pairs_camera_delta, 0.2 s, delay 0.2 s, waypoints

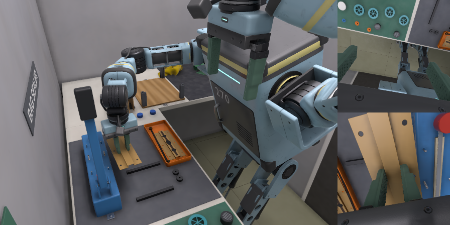R -162 126 864, 1 85 53, -90 24 -37, 23. L 113 -62 451, 1 85 52, -37 -48 79, 110. Base. Camera 1529, -1 -85 -53

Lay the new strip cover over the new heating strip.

R: position x=-50 y=-12 z=+36 rotation rx=-0.1 ry=+3.3 rz=+1.8 grip=-3 | L: position x=+0 y=+0 z=+0 rotation rx=+0.0 ry=+0.0 rz=+0.1 | base forward=+0 left=+1 turn_left=+0.0
